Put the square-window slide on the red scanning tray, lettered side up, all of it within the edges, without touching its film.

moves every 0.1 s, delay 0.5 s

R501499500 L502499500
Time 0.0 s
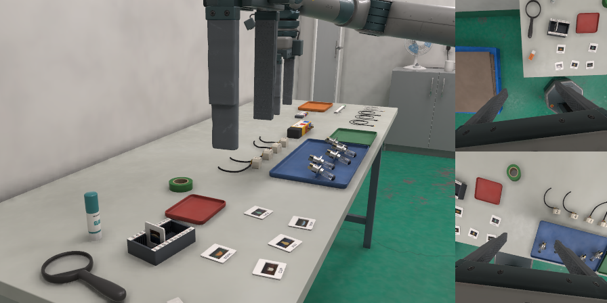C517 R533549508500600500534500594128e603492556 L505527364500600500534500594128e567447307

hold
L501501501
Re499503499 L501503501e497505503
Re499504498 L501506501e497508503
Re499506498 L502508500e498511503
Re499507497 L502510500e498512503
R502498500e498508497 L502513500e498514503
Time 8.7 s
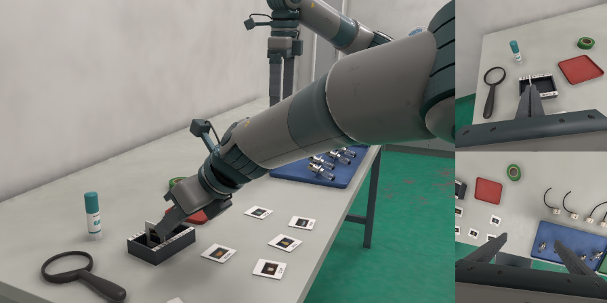C517 R533549508500600500534500594128e602516544 L469587421443571542560500580002e550505328

L511489531514493485500
L510494530515492484500
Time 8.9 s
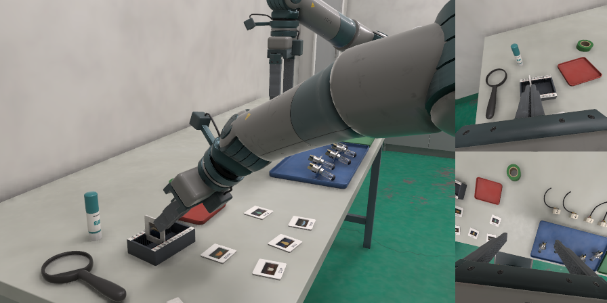C517 R533549508500600500534500594128e602516544 L469583421443571542559500581002e551505326

L510496528515491484500
L510498527515491484500
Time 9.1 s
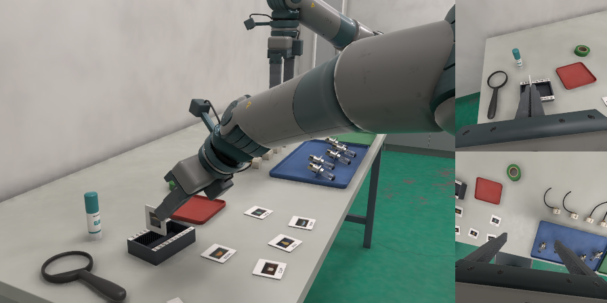C517 R533549508500600500534500594128e602516544 L470578424445571543557494582002e551505326

L510499526516492484500
L510500525516492484500
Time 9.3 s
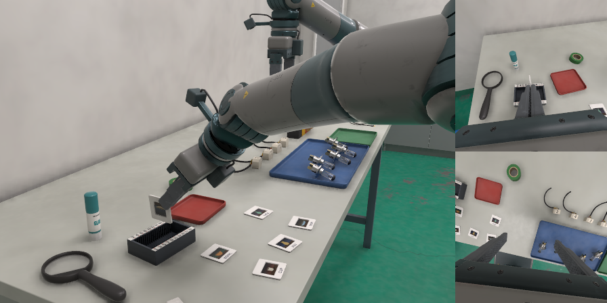C517 R533549508500600500534500594128e602516544 L471576429449572547552483583002e550505328

L509501524516492485500
L509502524515491484500
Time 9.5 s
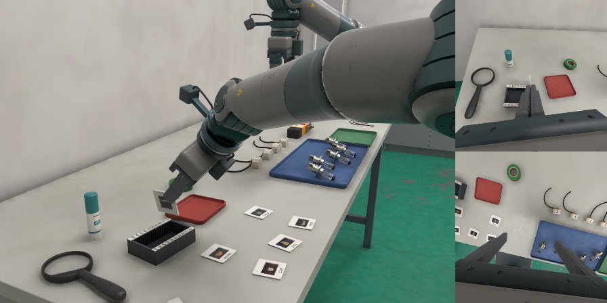C517 R533549508500600500534500594128e602516544 L473576436455573551544468584002e549506330

L510502525515491484500
L510503525515492484500e490513509
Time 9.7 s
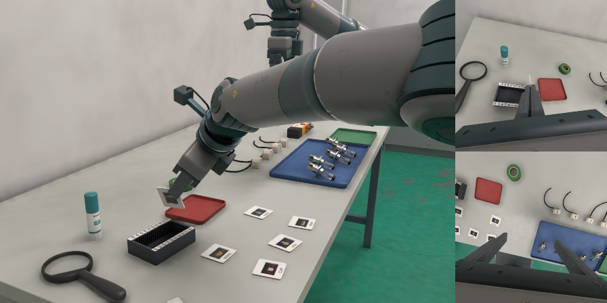C517 R533549508500600500534500594128e602516544 L474576439458572555538459583002e547507332

L509504526515492484500
L510506526516492484500
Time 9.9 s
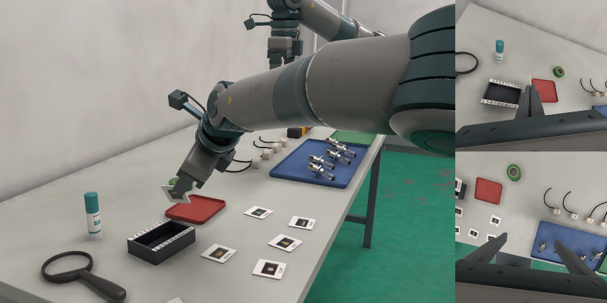C517 R533549508500600500534500594128e602516544 L476576443462571559529448580002e546510332

L510509527515491485500
L510511525514492486500
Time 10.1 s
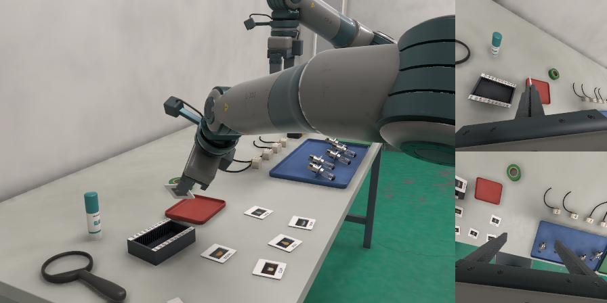C517 R533549508500600500534500594128e602516544 L477576447465569564519439577002e544512333

L509513523513493487500
L507515518510495490500
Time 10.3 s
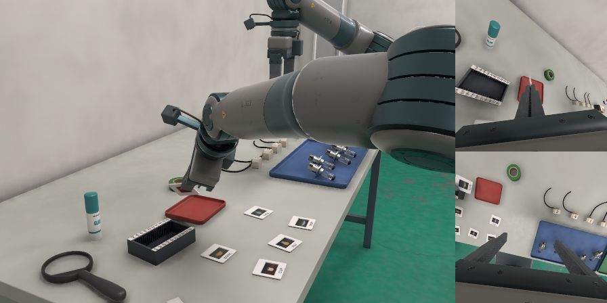C517 R533549508500600500534500594128e602516544 L479577452469566568509431572002e543513335

L505516513507496493500
L504511507
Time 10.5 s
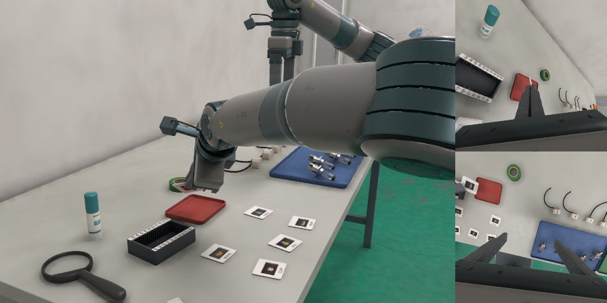C517 R533549508500600500534500594128e602516544 L480579457471563573498424565002e541516336

hold
hold
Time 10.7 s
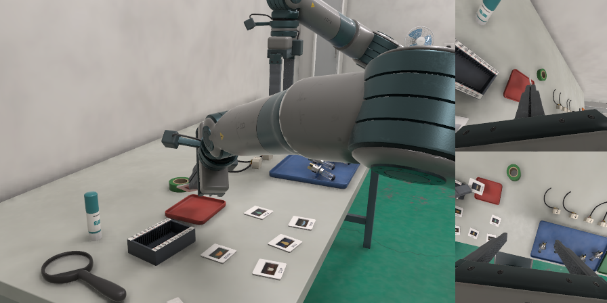C517 R533549508500600500534500594128e602516544 L482581461473559576489420559002e540518338

hold
hold
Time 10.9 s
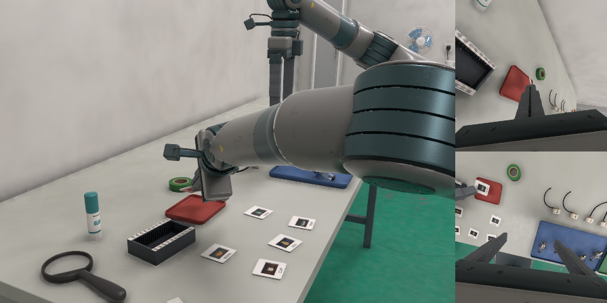C517 R533549508500600500534500594128e602516544 L482584463474557578483418554002e539520339

L499503499
L497507499
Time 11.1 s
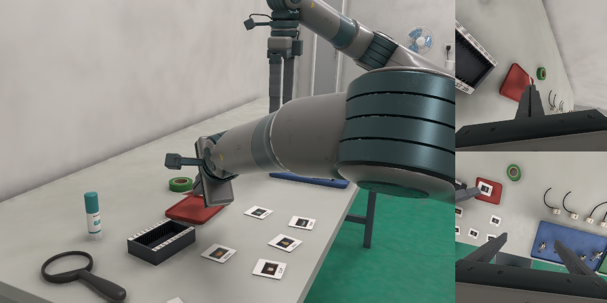C517 R533549508500600500534500594128e602516544 L483586464474556579482417553002e538520340

L497510499
L499510499
L500508499
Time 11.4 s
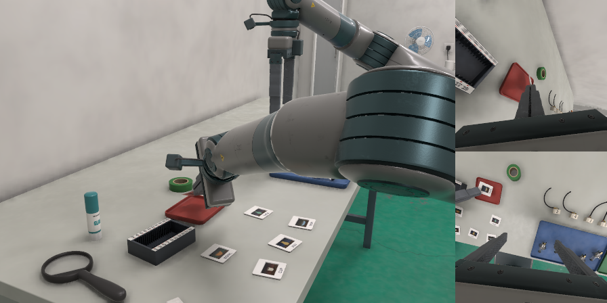C517 R533549508500600500534500594128e602516544 L483586464474556579482417553002e538520340

L501506499
L501503500
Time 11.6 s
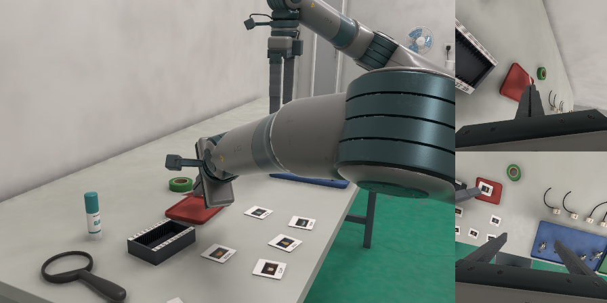C517 R533549508500600500534500594128e602516544 L482587464474556579482417553002e538521340

hold
hold
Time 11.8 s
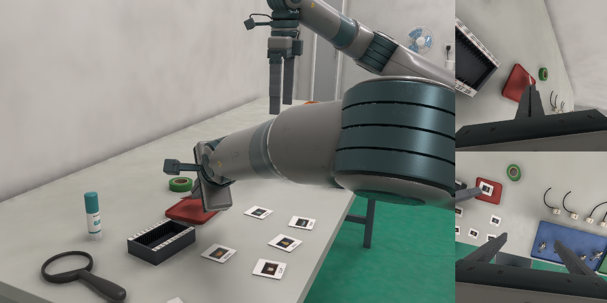C517 R533549508500600500534500594128e602516544 L482589464474556579482417553002e537523340

L501499500500500500540
L501499500500500500540
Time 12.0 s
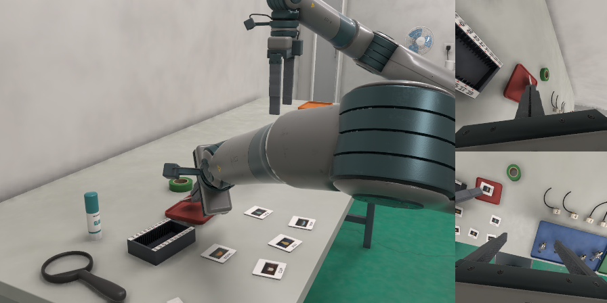C517 R533549508500600500534500594128e602516544 L481590464474556579482417553002e537524340

L501499500500500500531
hold
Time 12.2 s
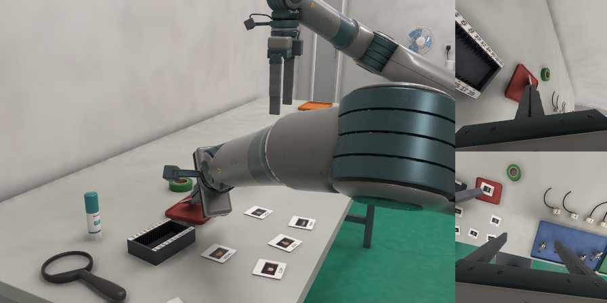C517 R533549508500600500534500594128e602516544 L481591464474556579482417553002e537524340

hold
hold
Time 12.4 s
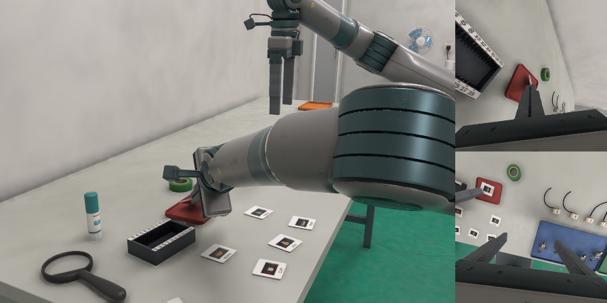C517 R533549508500600500534500594128e602516544 L481591464474556579482417553023e537524340

hold
hold
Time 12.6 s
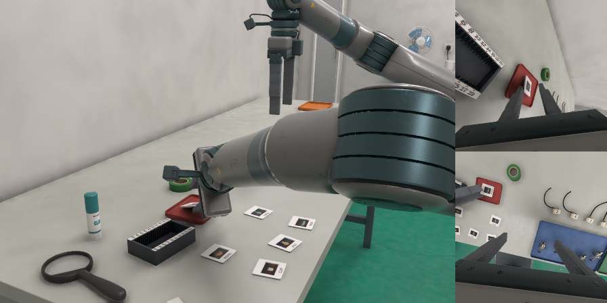C517 R533549508500600500534500594128e602516544 L481591464474556579482417553050e537524340

L502498500
L503496497
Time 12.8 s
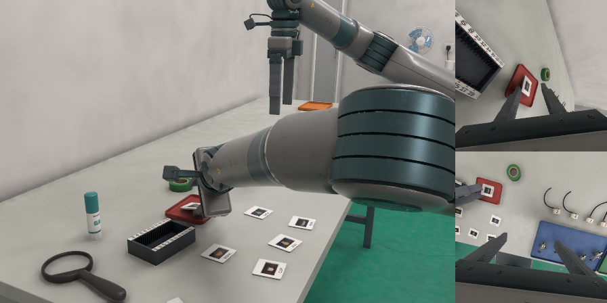C517 R533549508500600500534500594128e602516544 L481591464474556579482417553054e537524340

L504493493
L506486486
L508478480
L509467476
L509459475
L509454477
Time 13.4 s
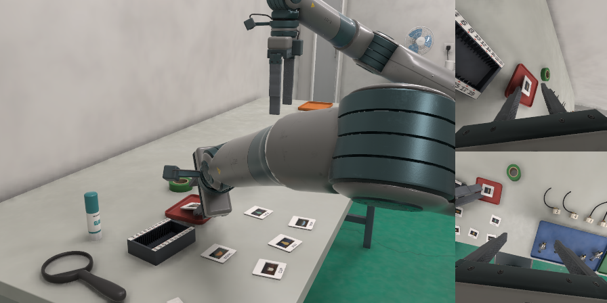C517 R533549508500600500534500594128e602516544 L482590463474556579482417553054e537523339

L508453480
L507458484
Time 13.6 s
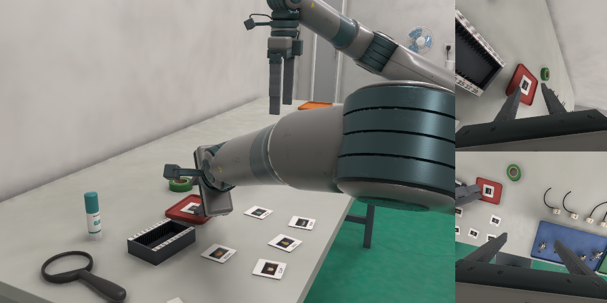C517 R533549508500600500534500594128e602516544 L483588461474556579482417553054e539522335

L506465488
L504478493
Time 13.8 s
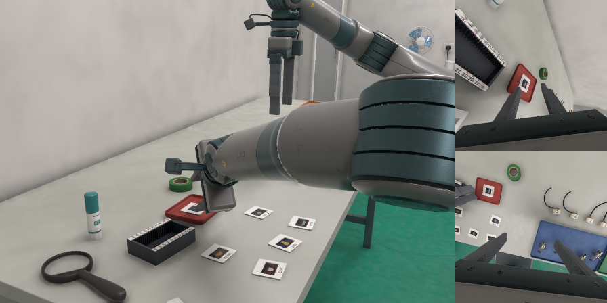C517 R533549508500600500534500594128e602516544 L484582456474556579482417553054e542519330

hold
hold
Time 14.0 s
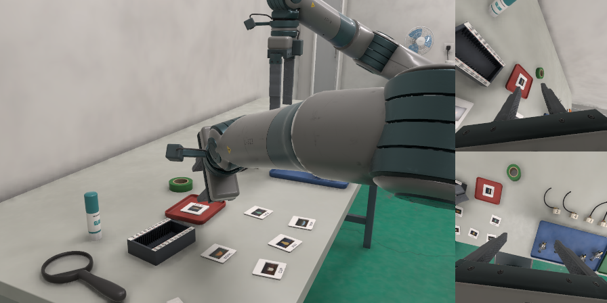C517 R533549508500600500534500594128e602516544 L485574452474556579482417553054e545517326

hold
hold
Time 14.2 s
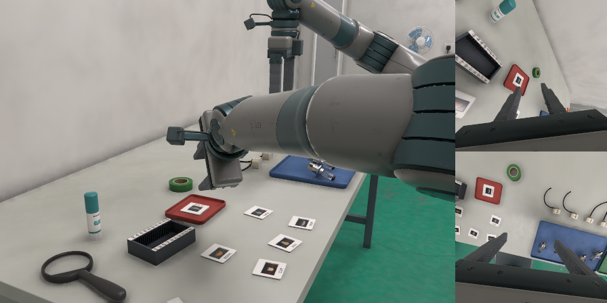C517 R533549508500600500534500594128e602516544 L486567449474556579482417553054e547515323

hold
hold
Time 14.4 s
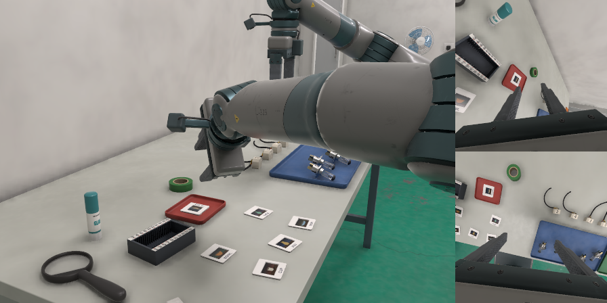C517 R533549508500600500534500594128e602516544 L487563448474556579482417553054e547515322

hold
hold
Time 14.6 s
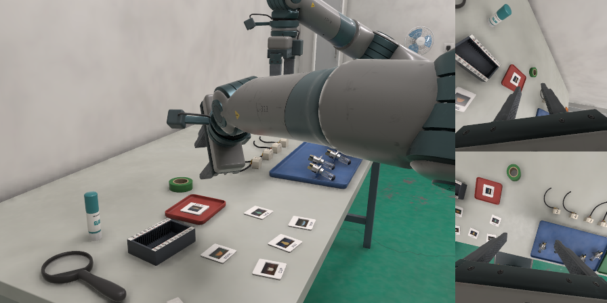C517 R533549508500600500534500594128e602516544 L486563448474556579482417553054e547515322

hold
hold
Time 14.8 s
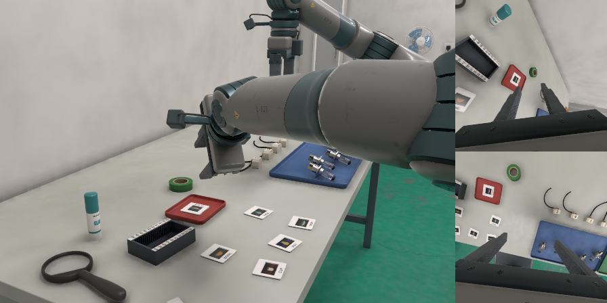C517 R533549508500600500534500594128e602516544 L486563448474556579482417553054e547515322

hold
hold
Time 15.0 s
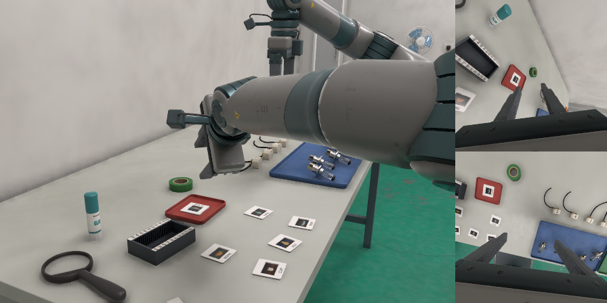C517 R533549508500600500534500594128e602516544 L487563448474556579482417553054e547515322

hold
hold
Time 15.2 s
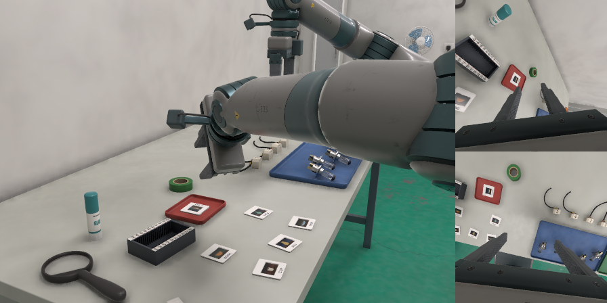C517 R533549508500600500534500594128e602516544 L487563448474556579482417553054e547515322

done
